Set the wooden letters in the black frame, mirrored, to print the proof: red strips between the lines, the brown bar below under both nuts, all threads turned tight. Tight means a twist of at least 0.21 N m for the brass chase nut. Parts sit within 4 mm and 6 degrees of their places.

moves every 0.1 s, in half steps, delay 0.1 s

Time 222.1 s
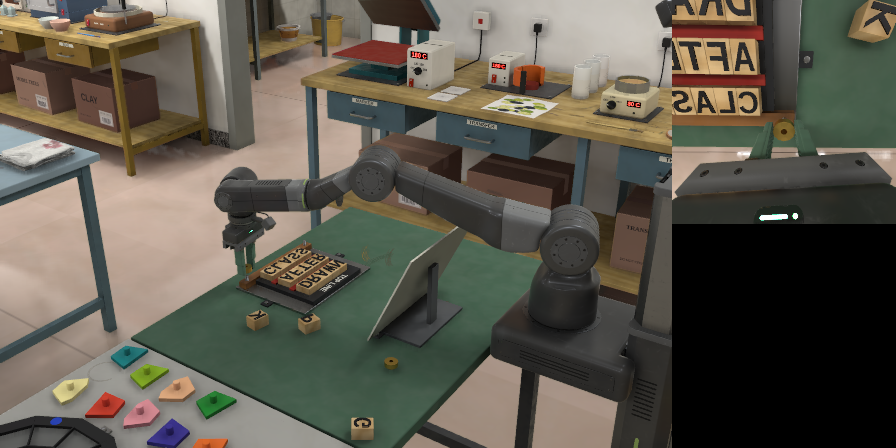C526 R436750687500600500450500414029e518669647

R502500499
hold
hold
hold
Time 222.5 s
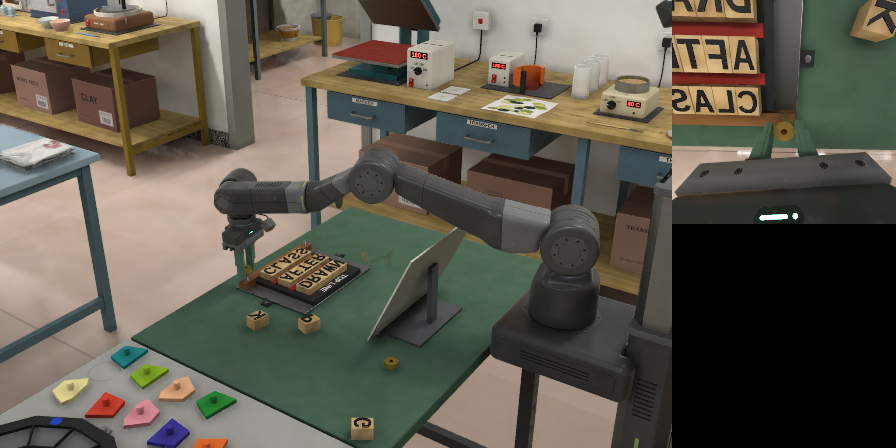C526 R436751687500600500450500413029e517669647

hold
hold
hold
R504498499
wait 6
R504502501
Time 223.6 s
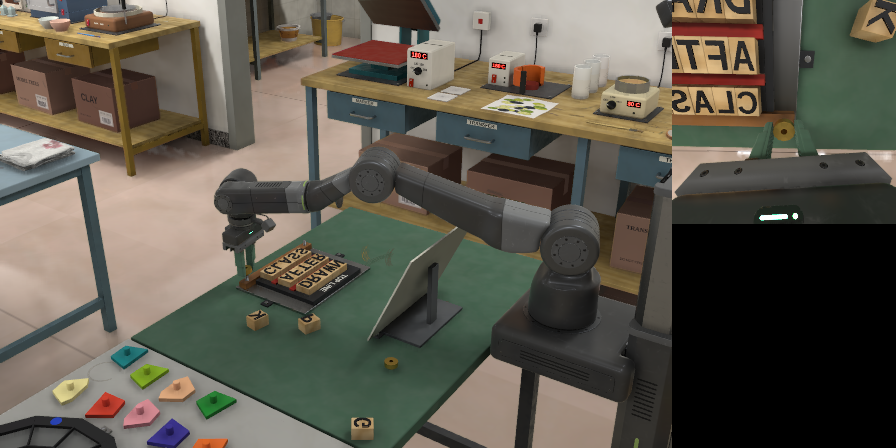C526 R436751687500600500450500413029e517669647

R504506499
R504506499
R502504499
R502502500
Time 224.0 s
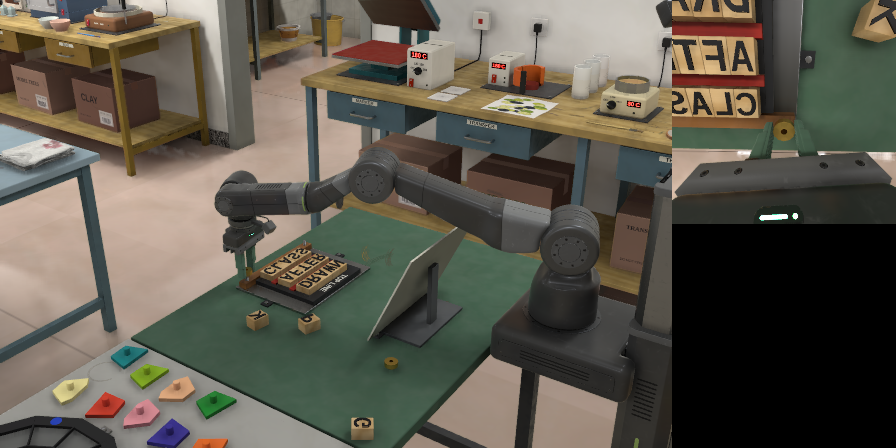C526 R437752687500600500450500413029e517669647

R502502500
hold
hold
hold
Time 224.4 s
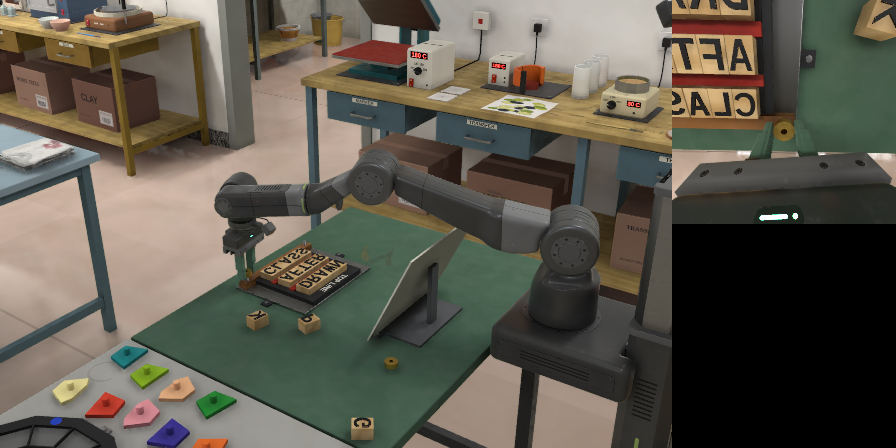C526 R436753687500600500450500413029e517670647

R504502499
R504506499
R502506500
R502504500498504501500
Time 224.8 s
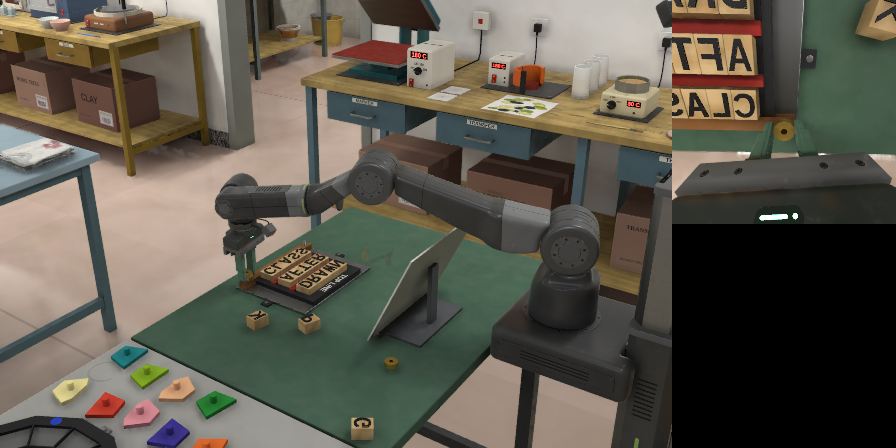C526 R437754687500600500450500413029e517670647

R502502499498532501500
R502500499500564500500
R502500499500590500500
R502500499500608500500
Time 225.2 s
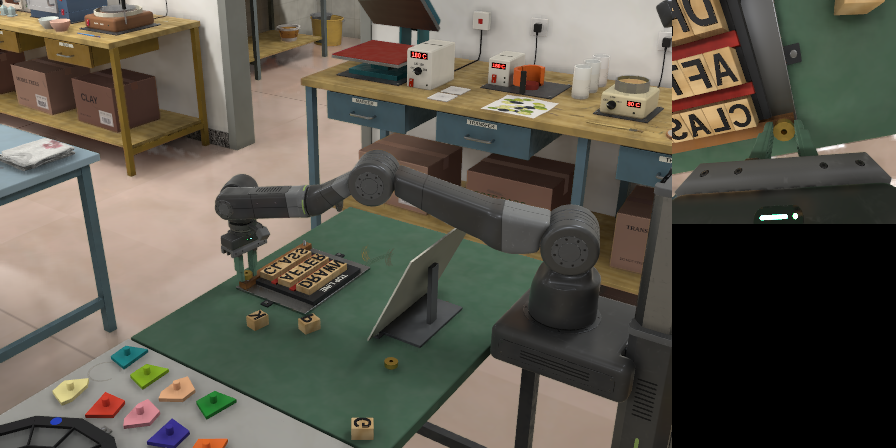C526 R437755687500600500425500434029e517671647

R502500500500614500500
R502500500500616500500
R502500500500618500500
R502500500500618500500
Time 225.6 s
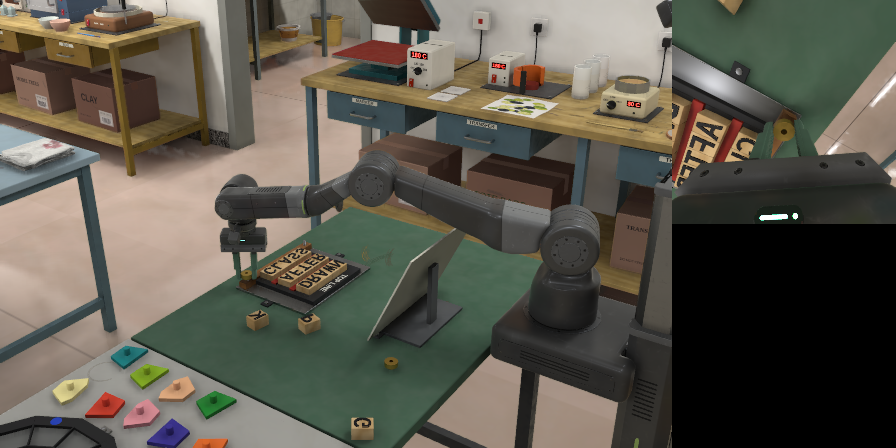C526 R436755687500600500401500513029e517671647

R504500501500616500500
R504500501500616500500
R504500499500618500500
R504500499500618500500
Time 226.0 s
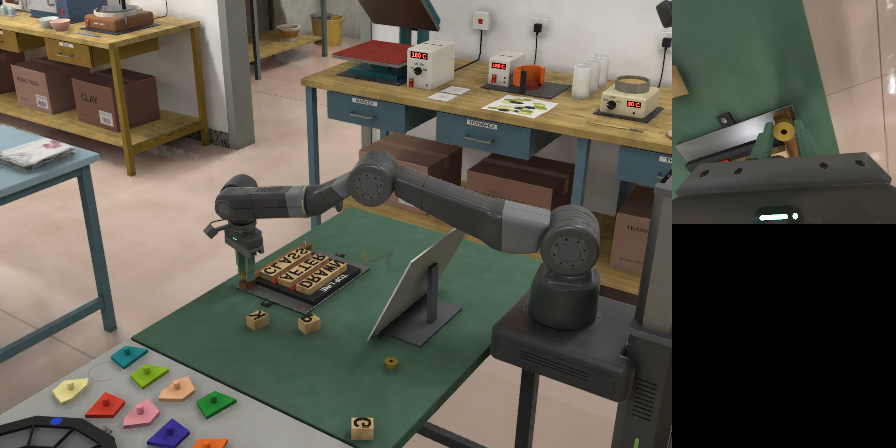C526 R436755687500600500447500585029e517671647

R504500499498616500500
R504500499500616500500
R504500499500618500500
R504500499498618500500
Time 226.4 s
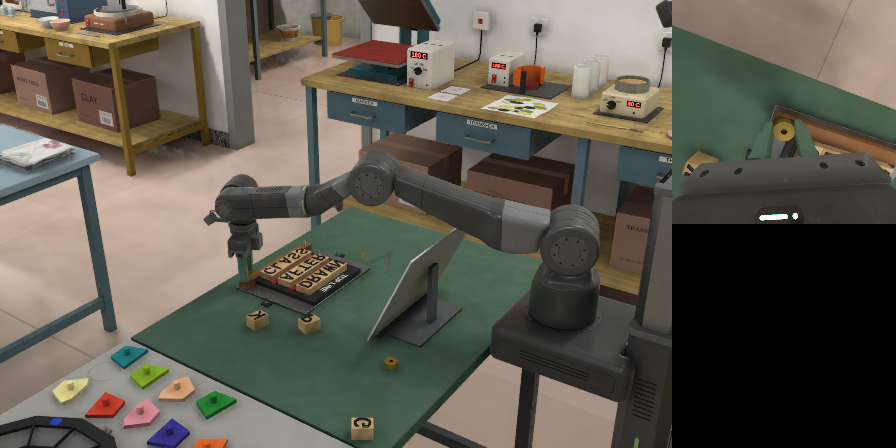C526 R436755687500600500531500595029e517671647

R504500499498616500500
R504500499498616500500
R504502499500618500500
R504502499500618500500
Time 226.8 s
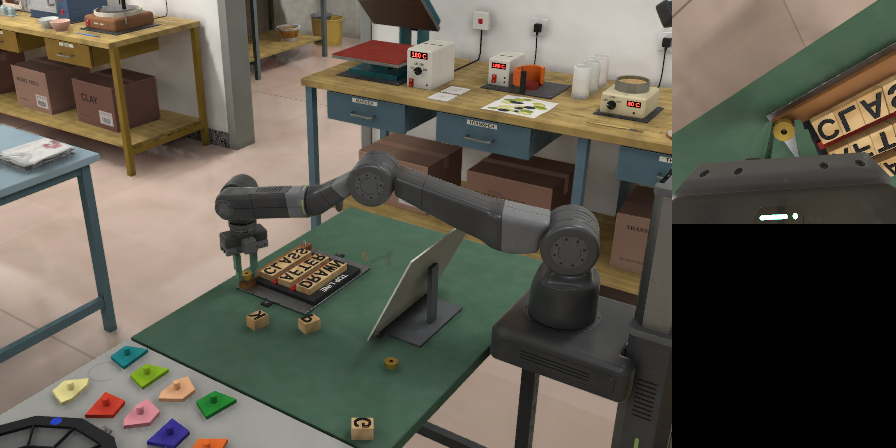C526 R436755687500600500596500526029e517671648

R505502497498616500500
R505502497498616500500
R505502497500616500500
R505502497500618500500
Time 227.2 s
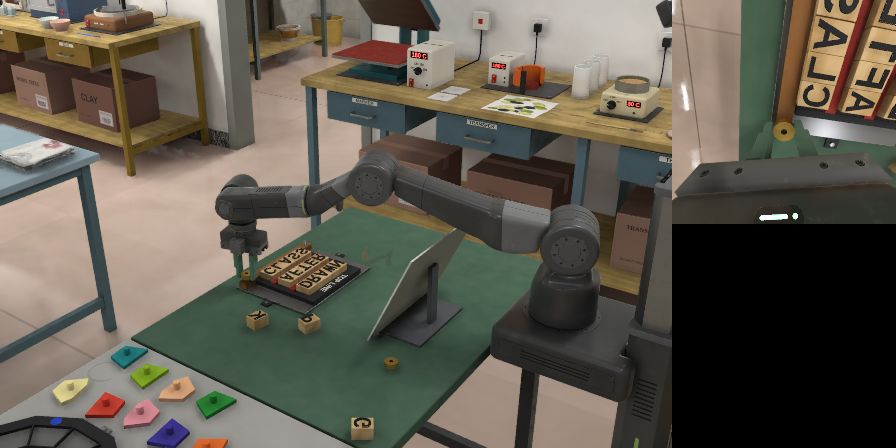C526 R436755687500600500588500452029e517671648

R503502497498618500500
R502502499498614500500
R502500499500600500500
R502500499500580500500
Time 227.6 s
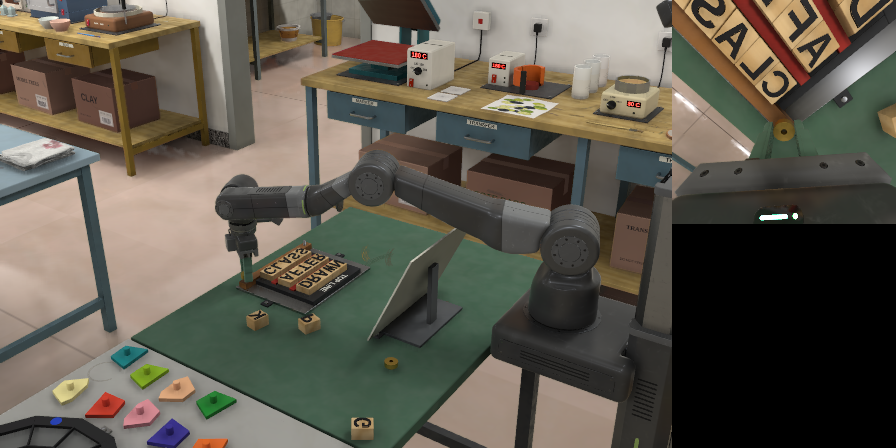C526 R437755687500600500522500402029e517671648

R502500499500546500500
hold
hold
hold
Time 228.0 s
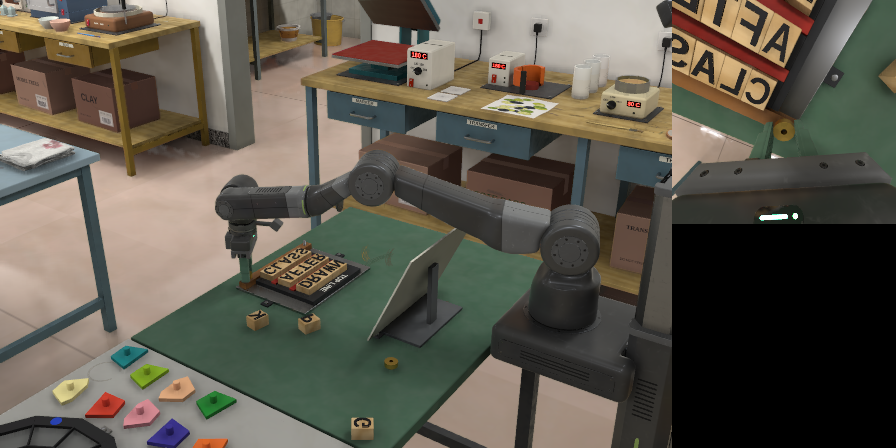C526 R437755687500600500493500400029e517671647

R502502499500500500510
R502502499500500500506
hold
hold
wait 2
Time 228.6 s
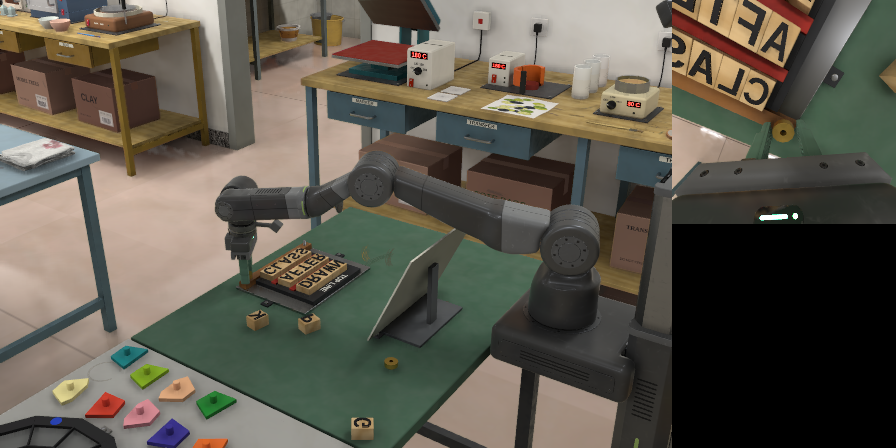C526 R436756687500600500493500400035e517672647

R504494501500480502500
R504494501500448502500
R504494501500420500500
R502496500500398500500
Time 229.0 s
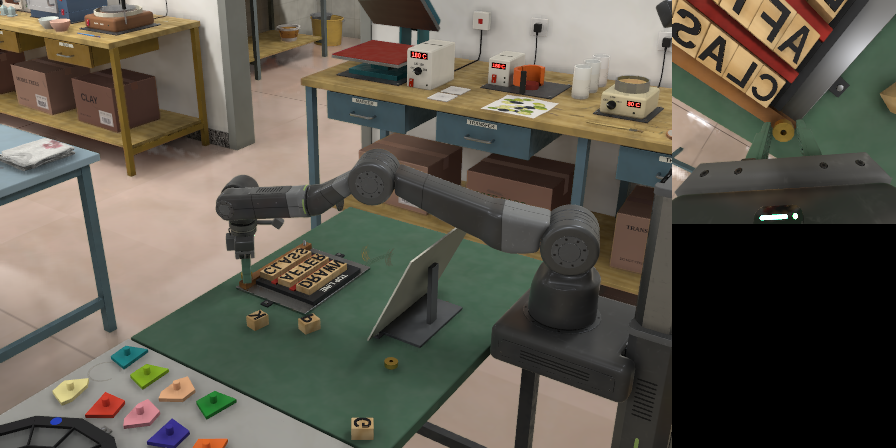C526 R437755687500600500519500402035e517670647

R502496500500386500500
R502498500500382500500
R502498500500380500500
R504498499500380500500
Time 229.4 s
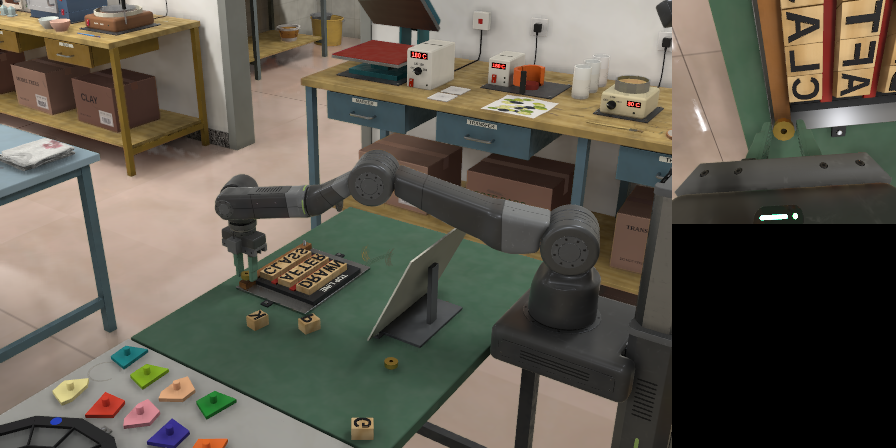C526 R436755687500600500586500449035e517671648

R504498499500382500500
R504498501500382500500
R502498500500382500500
R502498500500382500500
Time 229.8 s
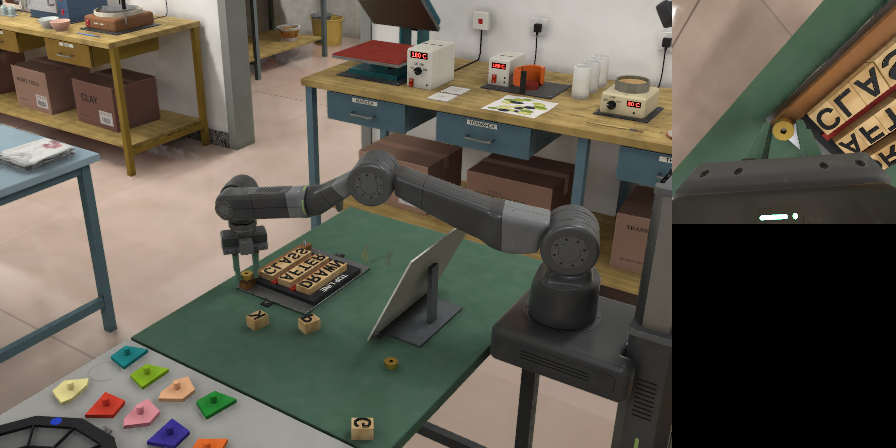C526 R437755687500600500594500535035e517671647

R502498500500380500500
R504498501500380500500
R504498499500382500500
R504496499500382500500
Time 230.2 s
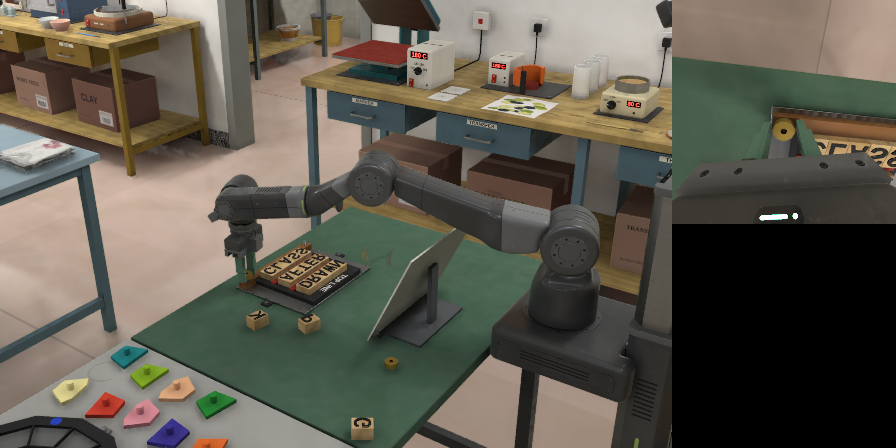C526 R437755687500600500532500595035e517671647

R502496500500382500500
R502498500500382500500
R504500501500380500500
R504498499500380500500
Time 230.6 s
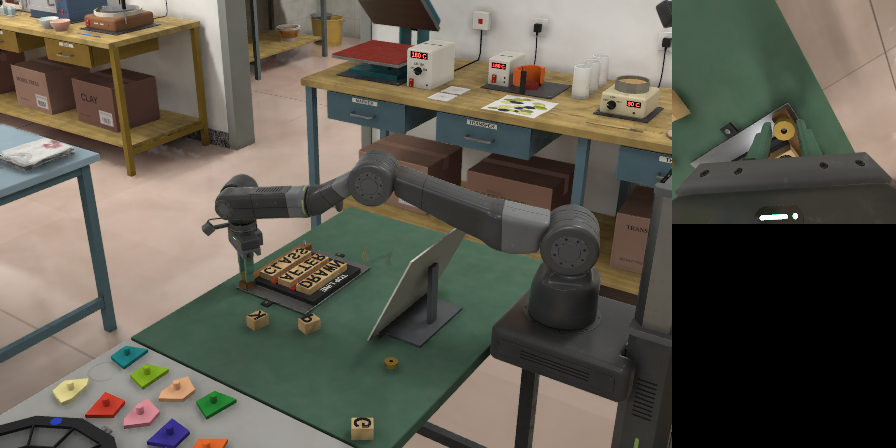C526 R437755687500600500446500584035e517671647

R502496500500382500500
R502498500500382502500
R504500501500382502500
R504498501500382500500
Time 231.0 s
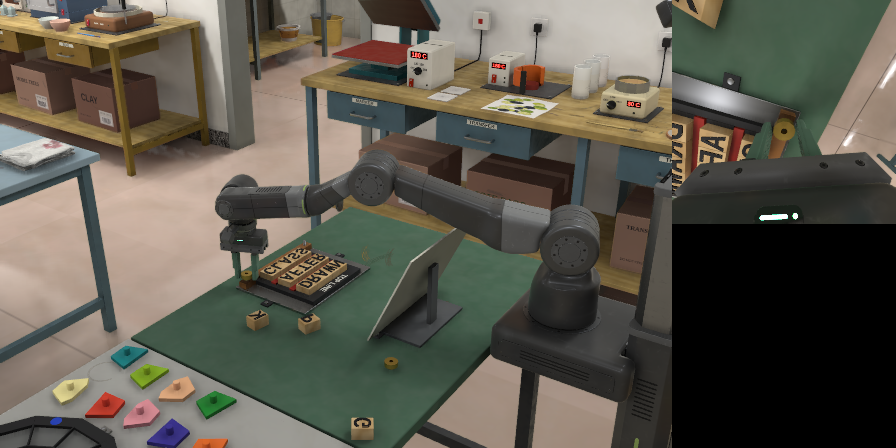C526 R437755687500600500401500511035e517671648

R502496499500390500500
R502498499500404500500
R502498500500434500481
R502498500500470500500
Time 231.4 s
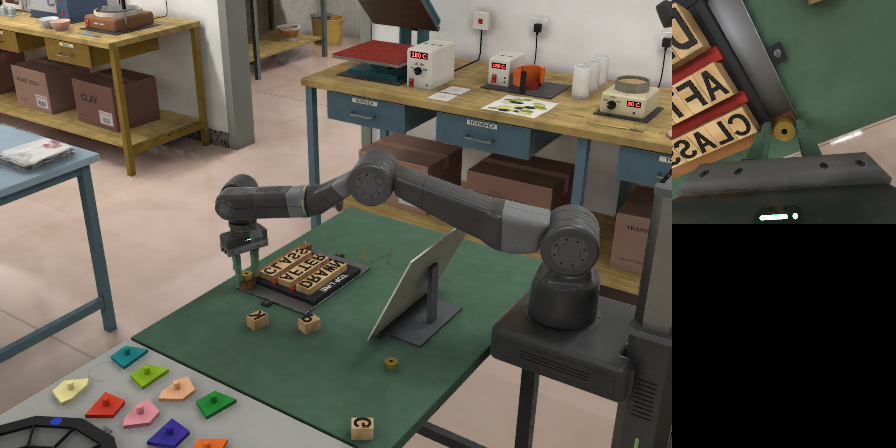C526 R437755687500600500420500440035e517671648

hold
hold
hold
hold
R504498501500518502500
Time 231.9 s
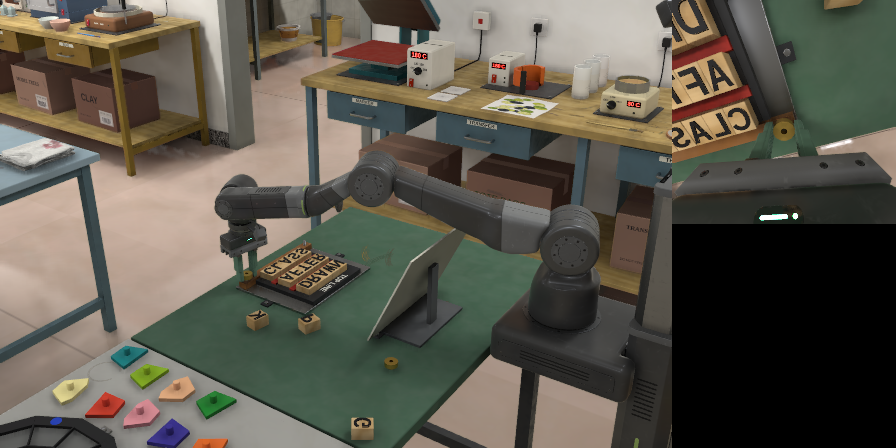C526 R436755687500600500425500434029e517671648

R504498501500550500500
R504498499500580500500
R504498499500604500500
R504498499500616500500
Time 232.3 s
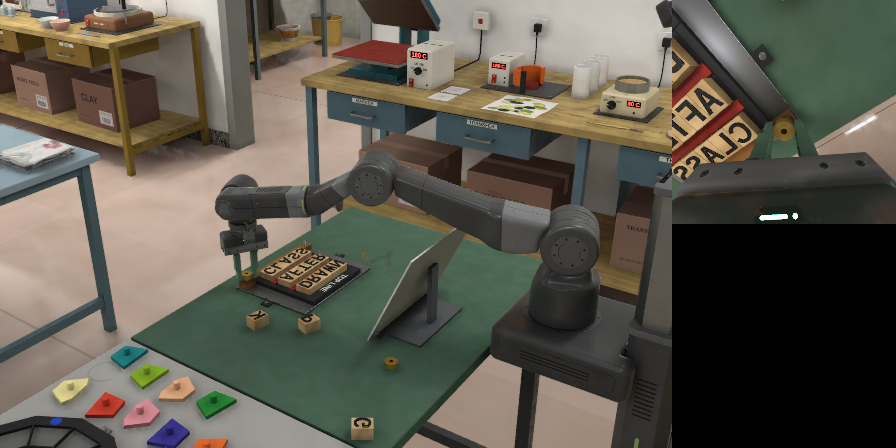C526 R436755687500600500404500472029e517671648

R504498501500618500500
R504498501500618500500
R504498501500618500500
R504498499500618500500
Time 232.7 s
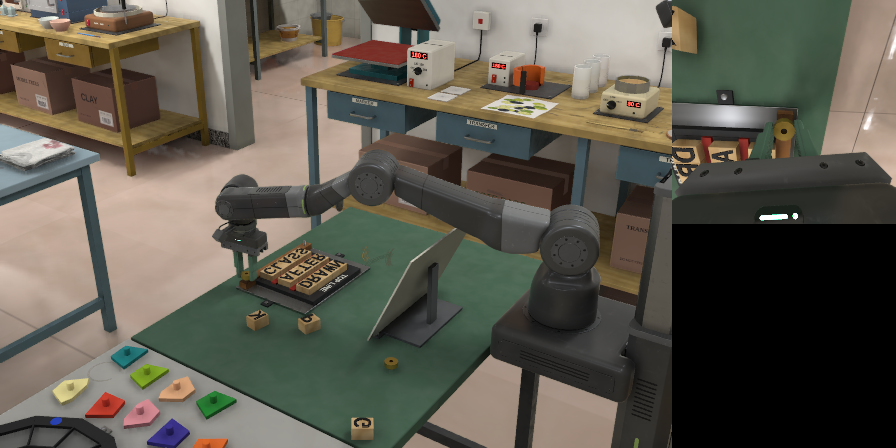C526 R436755687500600500418500557029e517671648

R504498499500620500500
R504498499500620500500
R504498499500618500500
R504498501498618500500
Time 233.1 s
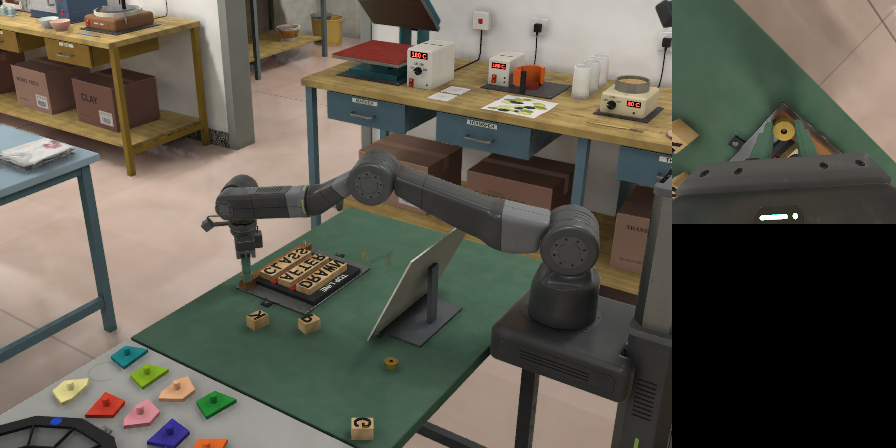C526 R436755687500600500493500600029e517671647

R504498501498618500500
R504498501500620500500
R504498499500620500500
R504498499500618500500
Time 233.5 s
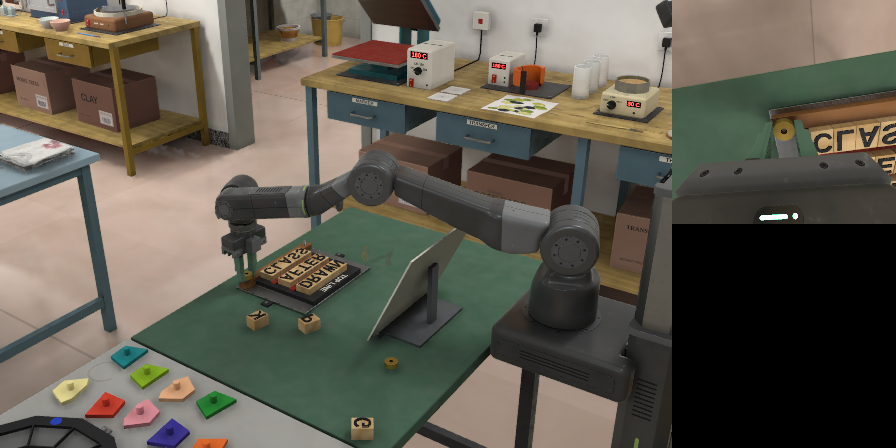C526 R436755687500600500573500568029e517671648

R504498499500618500500
R504498499500618500500
R504498499500620500500
R504498499498620500500
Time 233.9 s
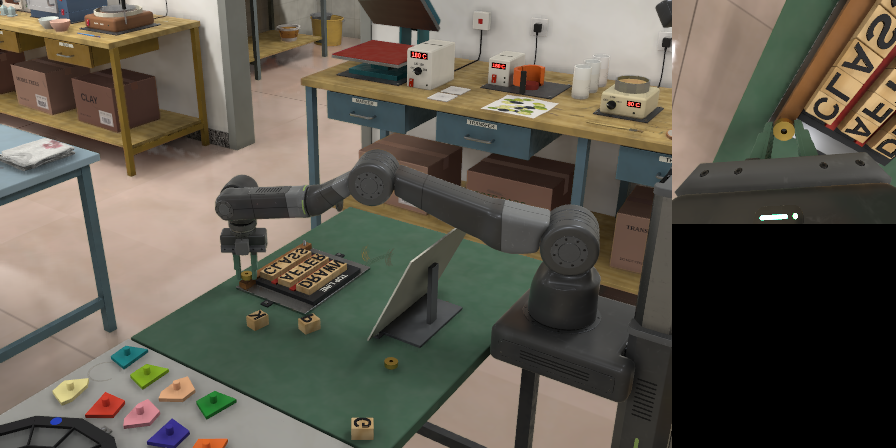C526 R436755687500600500599500487029e517671647

R504498499498618500500
R504498499500618500500
R504498499500618500500
R504498499500610500500
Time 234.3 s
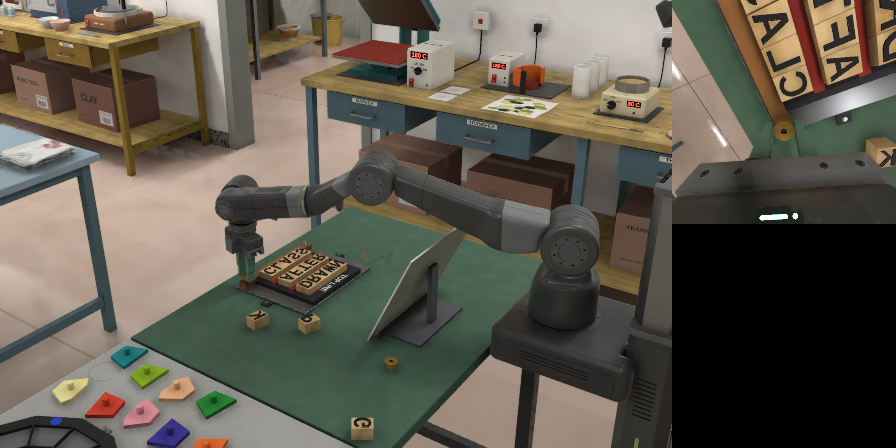C526 R436755687500600500543500409029e517671648

R504498501500596500500
R504498501498566500500
R504498499500530500500
R504498499500508500500
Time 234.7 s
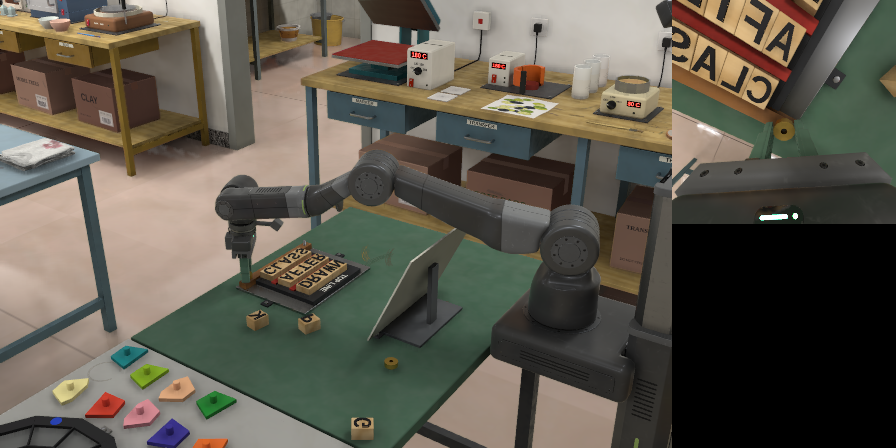C526 R436755687500600500495500400029e517671648

hold
hold
R504498499500500500510
R504498499500500500506
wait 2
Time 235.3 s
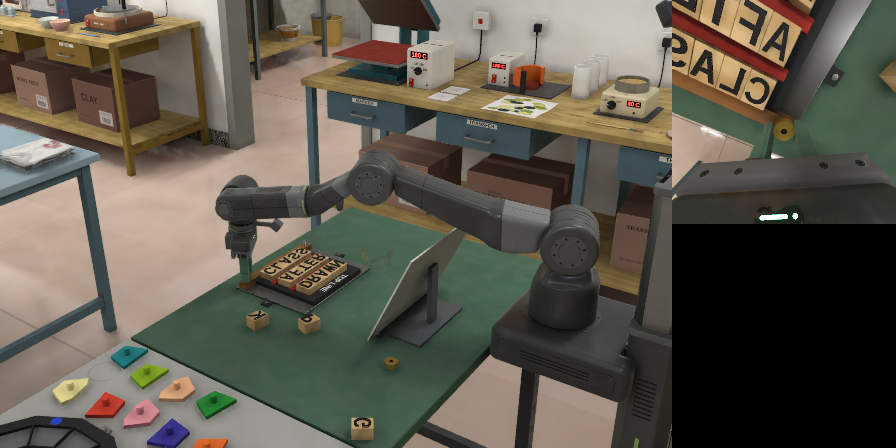C526 R436755687500600500493500400029e517671647

hold
hold
R502498500500480500500
R502498500500450500500
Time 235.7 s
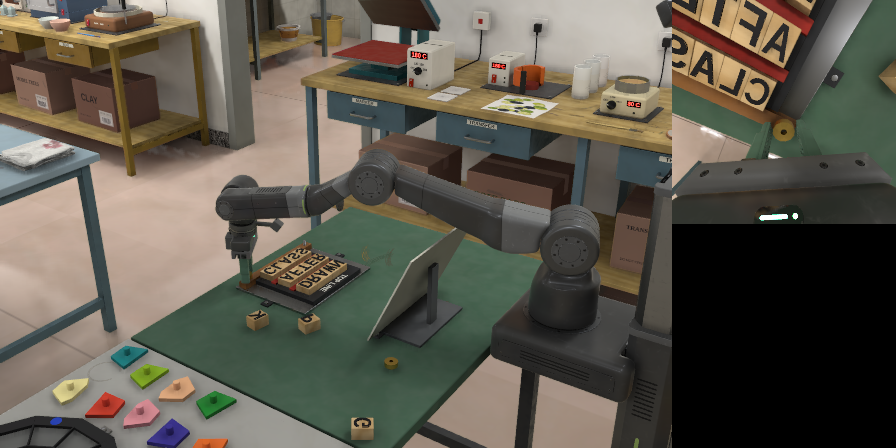C526 R437755687500600500495500400035e517671647

R502498500500420500500
R502498500500396500500
R504498501500384500500
R504498501500382500500
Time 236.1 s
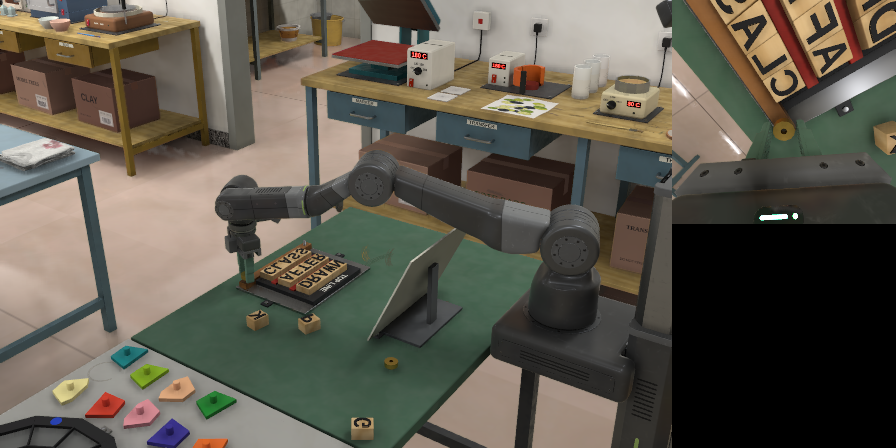C526 R436755687500600500556500417035e517671647

R504498501500382500500
R502498499500382500500
R502498499500382500500
R502496500500380500500
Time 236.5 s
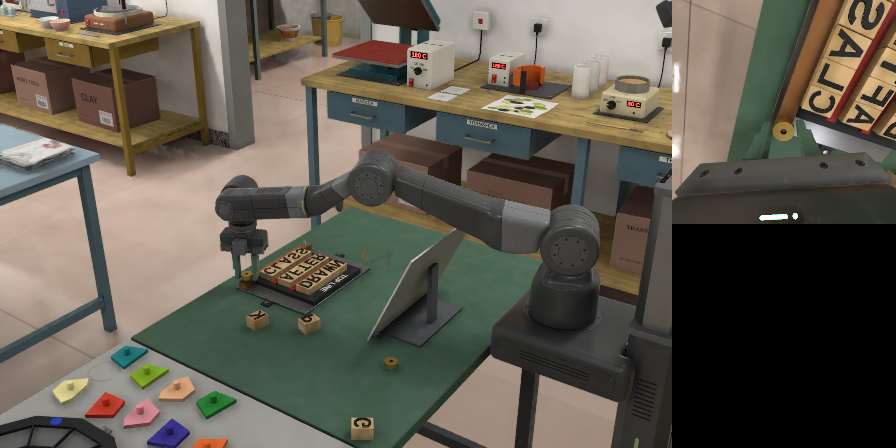C526 R436755687500600500600500491035e517671647

R504496501500380500500
R504498501500382500500
R504498499500382500500
R502498500500382500500
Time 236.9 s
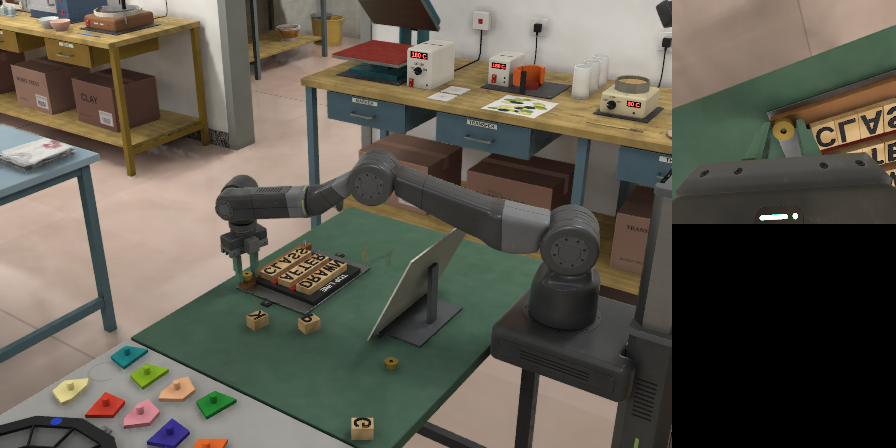C526 R437755687500600500569500572035e517671647

R502498500500382500500
R502498500500382500500
R504498499500380500500
R504498499500380500500
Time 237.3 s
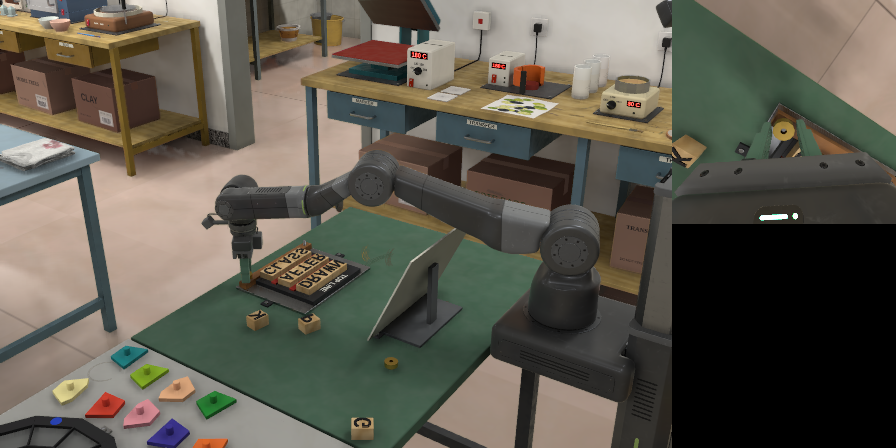C526 R436755687500600500488500599035e517671648

R502498500500382500500
R502498500500382500500
R504498499500382500500
R504496499500382502500
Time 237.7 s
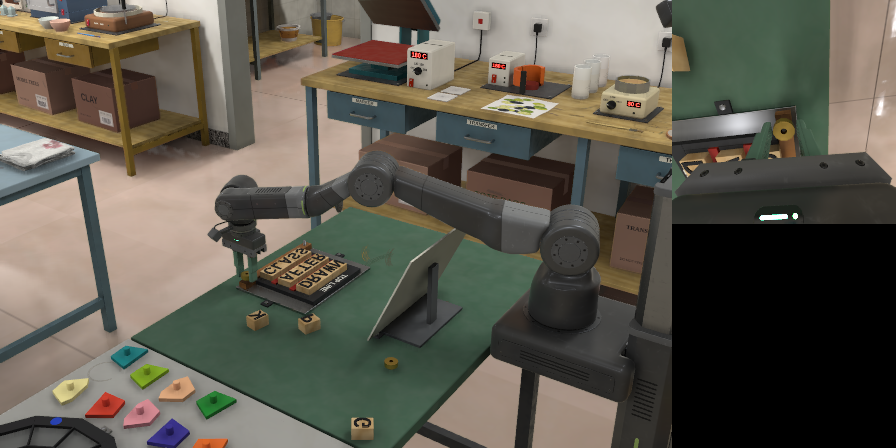C526 R436755687500600500415500553035e517672648

R502498500500380502500
R502498500500380500500
R502498500500390500500
R504498501500406500500
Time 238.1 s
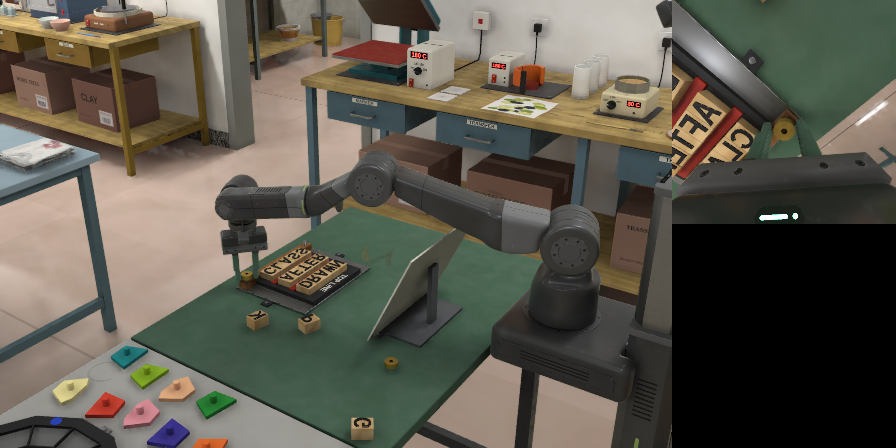C526 R436755687500600500405500468035e517671648

R504498501500434500481
R502498499500470502500
R502498499
R504498501500500500500
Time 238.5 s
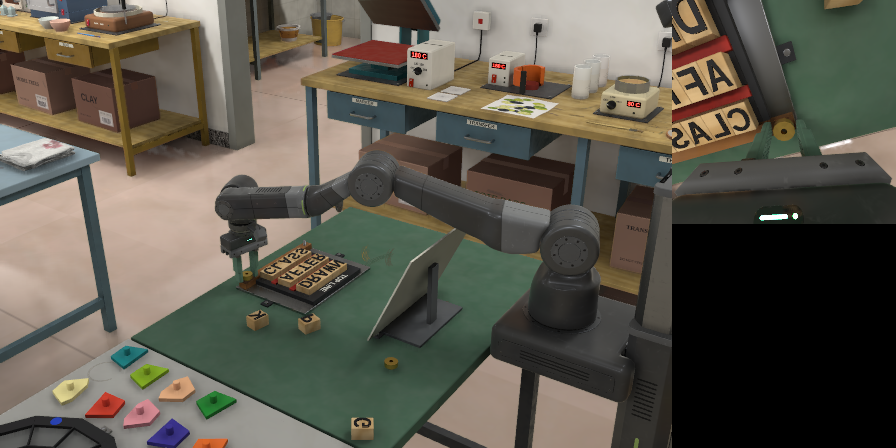C526 R436755687500600499425499434035e517671648

hold
hold
R502498500500518500500
R502498500500550500500
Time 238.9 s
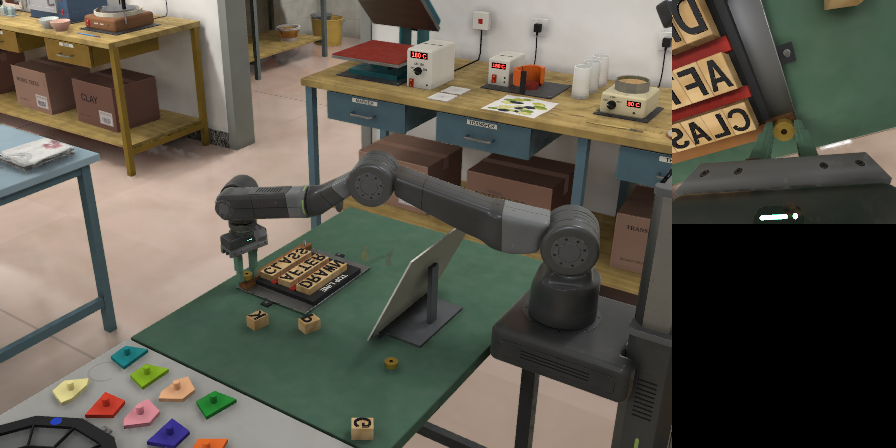C526 R437755687500600499424500435029e517671648

R504498501502582500500
R504498501500604500500
R504498501500614500500
R504498501500618498500
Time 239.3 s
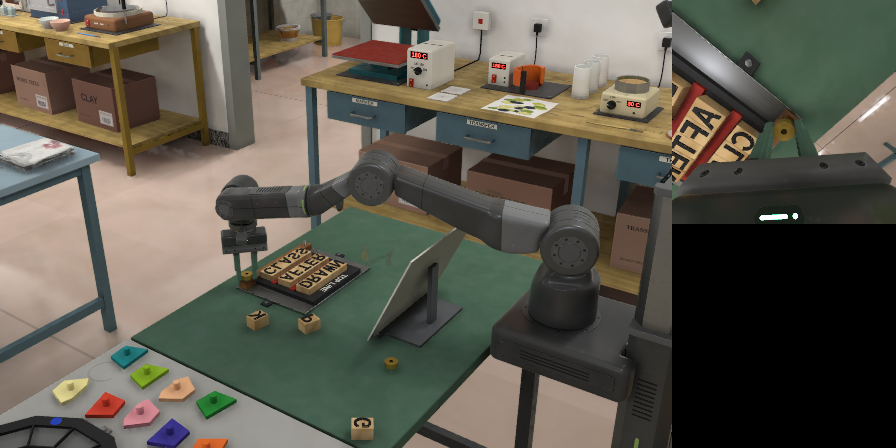C526 R436755687500600499400499494029e517671648

R504498501500618498500
R504498501500618500500
R504498501500620500500
R504498501500620500500
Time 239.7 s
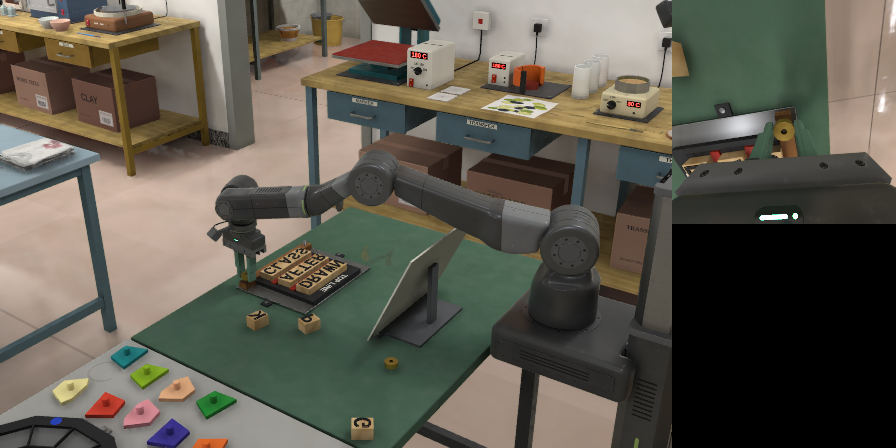C526 R436755687500600500432500573029e517671647

R504498501500618500500
R504498501498618500500
R504498501498620500500
R504498499500620500500
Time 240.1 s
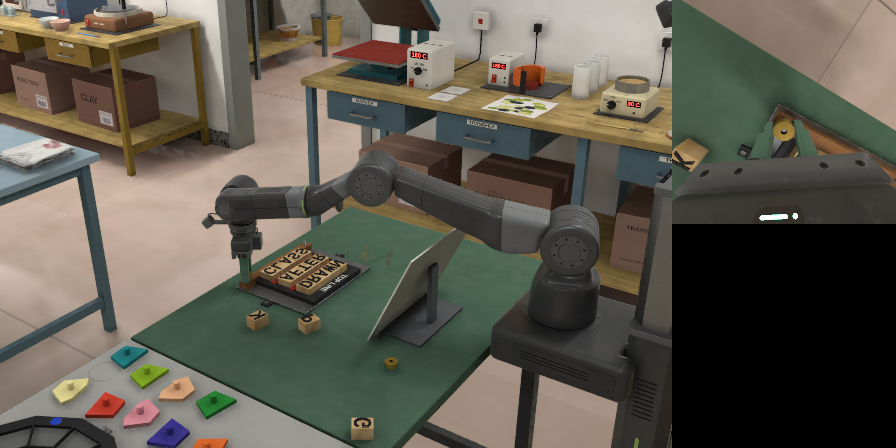C526 R436755687500600500514500599029e517671648

R504498499500618500500
R504498499498618500500
R504498499498618500500
R504498499500620500500
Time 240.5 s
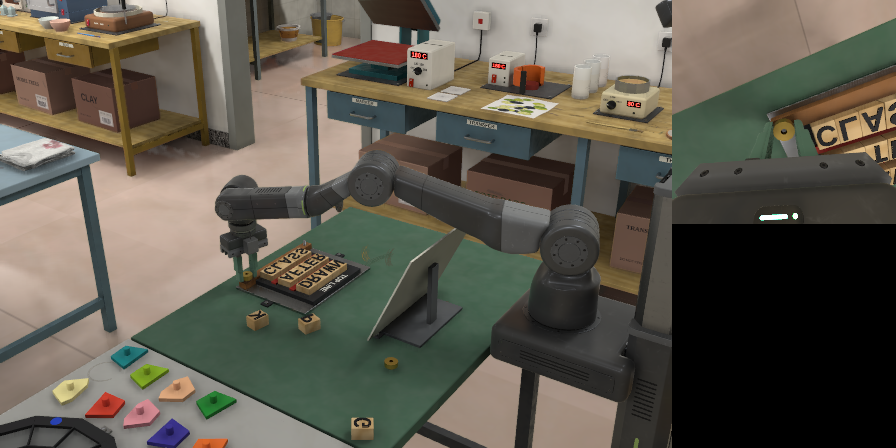C526 R436755687500600500586500551029e517671648

R504498499500620500500
R504498499500618500500
R504498499500618500500
R504498499500618500500
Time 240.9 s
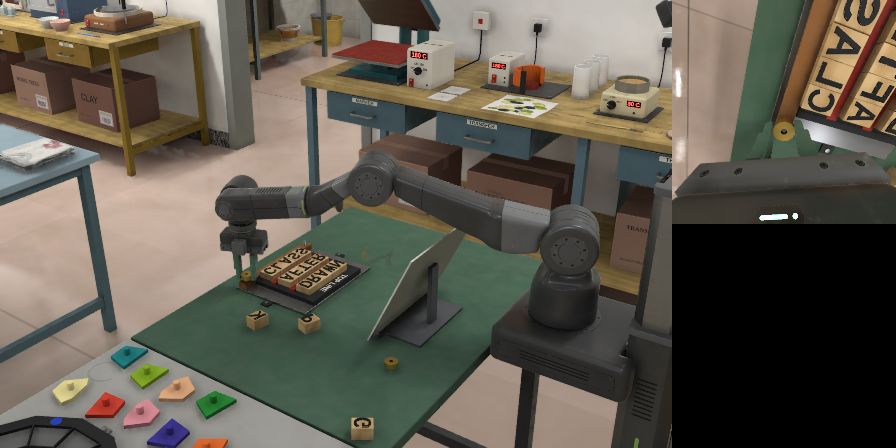C526 R436755687500600500594500465029e517671648

R504500499500620500500
R502500499500620500500
R502500499500610500500
R502498499500594500500
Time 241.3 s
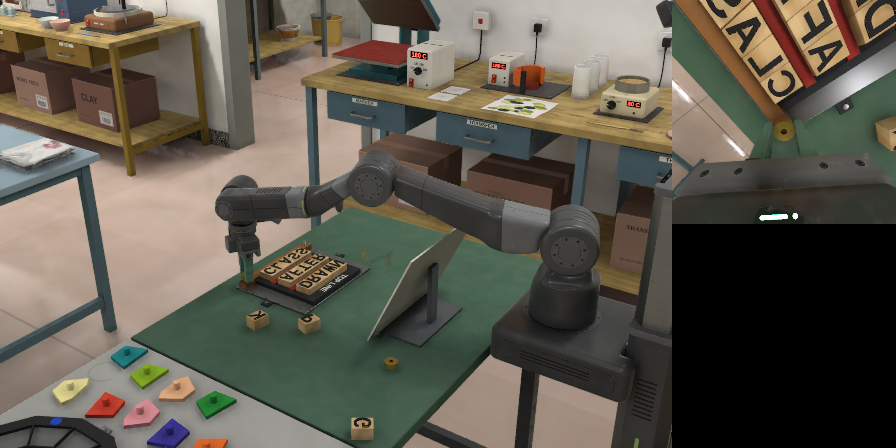C526 R437755687500600500532500405029e517671648

R502498500500566500500
R502498500500530500500
R502498500500508502500
hold
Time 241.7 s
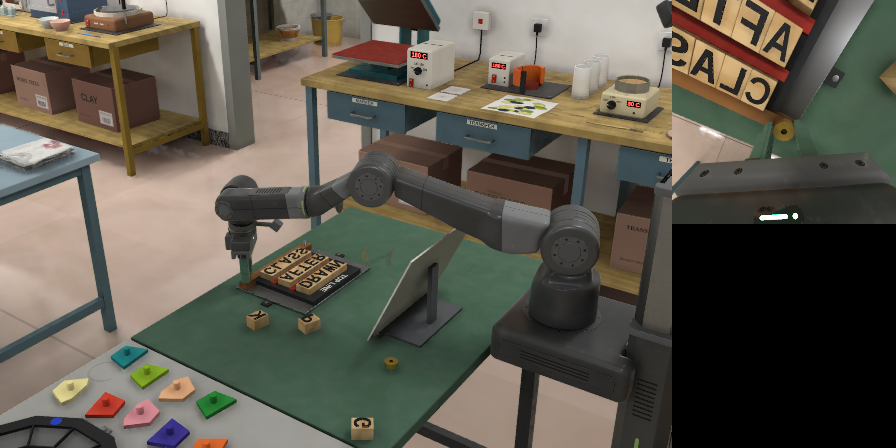C526 R437755687500600500494500400029e517671648

hold
hold
R502498500500500500510
R502498500500500500507
hold
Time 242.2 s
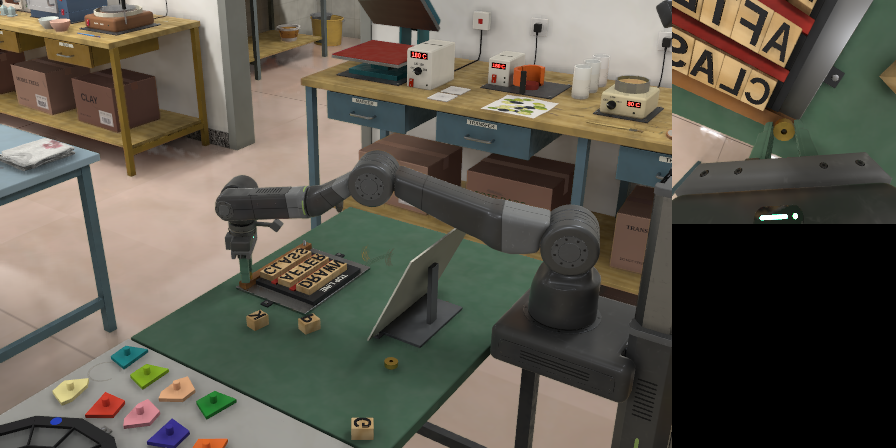C526 R437755687500600500493500400029e517671648

hold
hold
hold
R504498499500482500500
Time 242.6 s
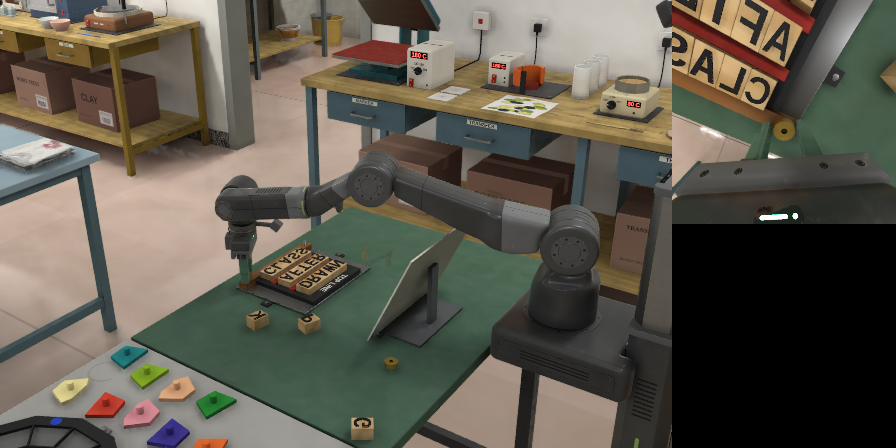C526 R436755687500600500493500400036e517672648

R504498499500450500500
R504498499500418500500
R504498501500396502500
R502496500500386502500
